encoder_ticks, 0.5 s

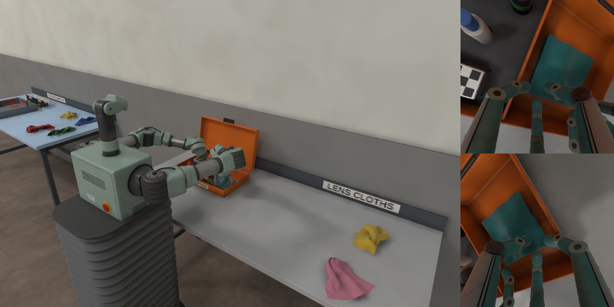R joints 92 20 -111 80 -120 66 24, 644 -90 58, 35 8 -93, -85 -40 -35, 26, tips 0 -21 147, 18 11 146, -18 10 147. L joints 84 12 -97 73 -132 78 7, 646 19 57, 34 -9 -94, 75 -58 33, 26, tips 0 21 146, 18 -10 147, -18 -11 146. Torso joints 369. Base. Camera -578 -988 966, 74 52 -43, 58 -81 1
3093,2277,784,2955,679,2799,2317,26,0,-21,147,18,11,146,-18,10,147,3001,2189,944,2875,547,2938,2131,26,0,21,146,18,-10,147,-18,-11,146,369,0,0,2048

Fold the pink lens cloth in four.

3101,2284,783,2967,683,2807,2315,26,0,-21,147,18,11,147,-19,10,147,3010,2198,944,2892,551,2947,2131,27,0,22,147,18,-11,147,-19,-11,147,369,0,0,2048
